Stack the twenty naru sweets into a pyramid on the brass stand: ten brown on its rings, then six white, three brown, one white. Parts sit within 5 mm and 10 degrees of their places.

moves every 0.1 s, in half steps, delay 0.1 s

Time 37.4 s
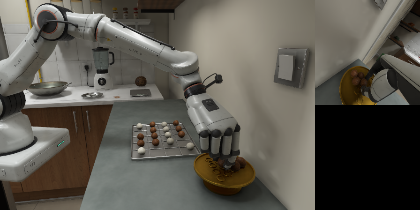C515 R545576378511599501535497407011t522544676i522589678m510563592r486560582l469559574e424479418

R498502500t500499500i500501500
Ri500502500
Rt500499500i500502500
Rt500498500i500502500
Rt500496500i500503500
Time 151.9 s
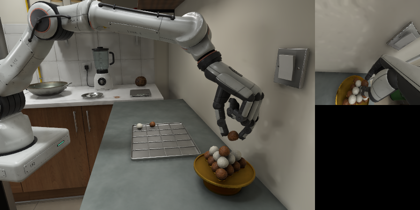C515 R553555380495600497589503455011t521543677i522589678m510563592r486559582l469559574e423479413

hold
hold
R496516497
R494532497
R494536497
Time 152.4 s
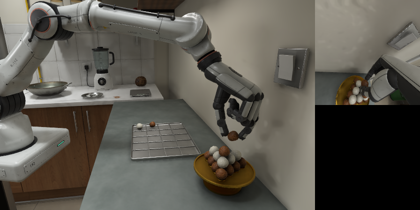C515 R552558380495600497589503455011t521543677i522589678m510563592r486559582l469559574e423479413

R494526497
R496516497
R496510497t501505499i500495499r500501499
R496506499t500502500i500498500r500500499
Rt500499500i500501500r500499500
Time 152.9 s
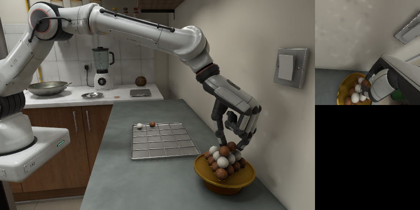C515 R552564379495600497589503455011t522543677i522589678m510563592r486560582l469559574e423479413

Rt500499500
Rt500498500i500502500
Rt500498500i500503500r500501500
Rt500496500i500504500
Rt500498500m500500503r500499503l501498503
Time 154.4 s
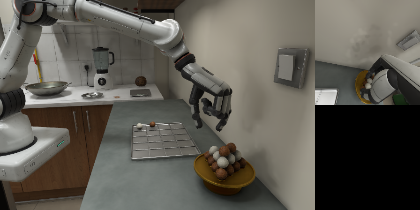C515 R537558404497600496594501465022t521536677i522597679m509562603r486558592l470555585e405464422

R442520593504488501500
R444522592502488502500
R446520590502488500500
R444520590504486499500
R444522590504486501500
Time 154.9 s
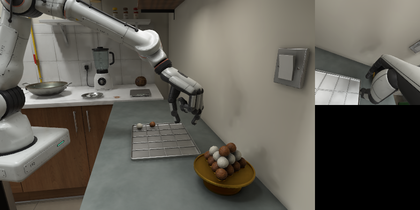C515 R523563429498600497597501476022t521536677i522597679m509562605r486557593l470555585e393458428

R444524590504488501500
R446524590502488500500
R446524590502486500500
R444524590504486501500
R444526590504488501500
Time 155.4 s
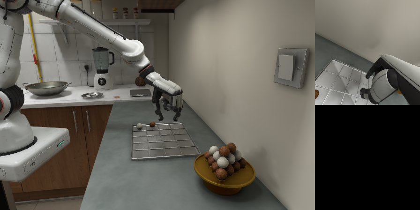C515 R508570454499600498599500489022t521536677i522597679m509562605r486557593l470555585e386456432

R444526590504488499500
R446526592502486500500
R448524582502488500500
R460520562502492502500
R472514544504494501500
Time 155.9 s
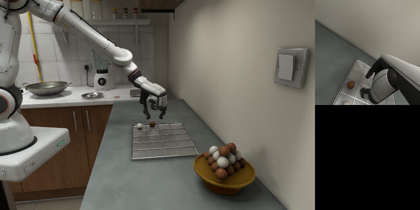C515 R494577477500600499600500500022t521536677i522597679m509562605r486557593l470555585e383455436

R483508526502496502500
R490504513502498500500
R495500505502498500500
hold
hold
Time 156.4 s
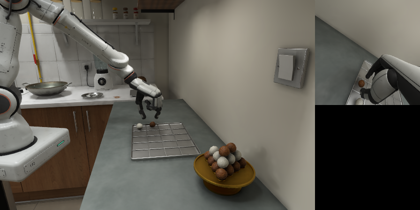C515 R491578483500600500600500503022t521536677i522597679m509562605r486557593l470555585e382455437

R500498498
hold
hold
R499498496
hold
hold
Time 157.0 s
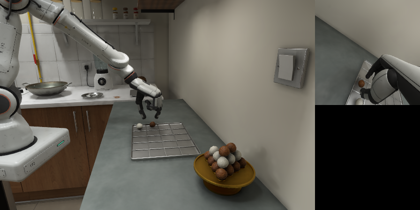C515 R491578483500600500600500503022t521536677i522597679m509562605r486557593l470555585e383455437

hold
R504520499
R510540503
R510542503
R506528499t500504500i499496500
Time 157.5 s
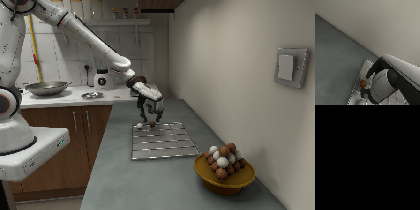C515 R493585484500600500600500503022t521536677i522597679m509562605r486557593l470555585e388457440

R500516498t500506500i500493500
R498508498t500506500i500493500
Rt500505500i501493500
R500500498t500505500i501493500
Rt500503499i500495499
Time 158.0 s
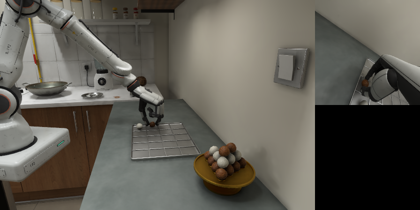C515 R494588484500600500600500503012t521543677i522590679m509562605r486557593l470555585e389458441

Rt501507498i501493497m500500496r500500497l501501497
R497498496m500499495r500500496l501501496
R499484494m500500495r500500496
R502468488m500500495r500500496l501501496
R517460463500498500500m500500496r500500496
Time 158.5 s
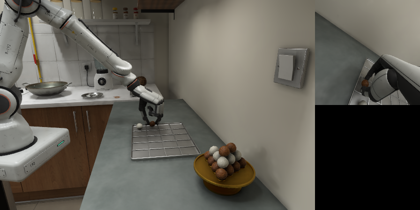C515 R494585482500600500600500503011t521543677i522589678m509562599r486557588l470557580e388457439

R530458435500494500500m500500496r500501496l500501497
R538462420500490500500m500500496r500501496l500500497
R539462418498490498500m500500496l500501497
R538466422498490498500m500501497r499501497l500501497
R536470423498488498500
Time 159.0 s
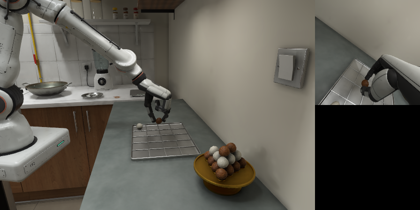C515 R504575464500600499599500510011t521543677i522589678m510562593r486558583l470558575e386456432

R536470421498488498500r499502499
R537470418498490498500
R539470416498490498500
R541472412498488498500
R544470405498486498500
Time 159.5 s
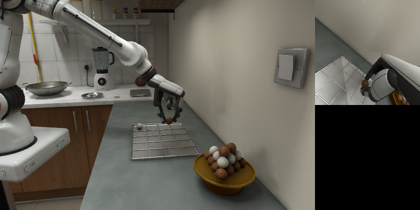C515 R515568441501600498598499521012t521543677i522589678m510563592r486560582l469558574e390457427

R546468403498486498500
R545470401498486498500
R544472403498486498500
R546472403496488499500
R545472401496488499500
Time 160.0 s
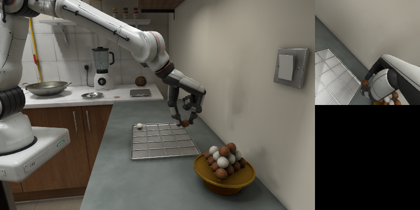C515 R528560415502600497594499533012t521543677i522589678m510563592r486560582l469558574e400461418

R545474401498488498500
R546478403498488498500
R547480403498486498500
R537488418498488498500
R530492435498492498500
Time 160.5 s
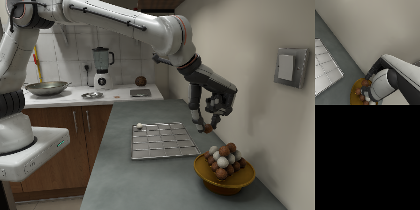C515 R540555390503600495589499545012t521543677i522589678m510563592r486560582l469558574e414472407

R519498459
R511500476500498498500
R503500490
hold
hold
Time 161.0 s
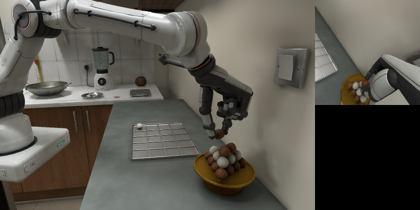C515 R543555383504600495588499547012t521543677i522589678m510563592r486560582l469558574e418477403

hold
R498498500
hold
R498498502
hold
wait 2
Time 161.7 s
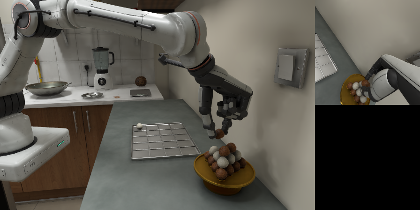C515 R543555384504600495588499547012t521543677i522589678m510563592r486560582l469558574e418477403

R498516498
R500532498
R501536496
R501526496
R499518496
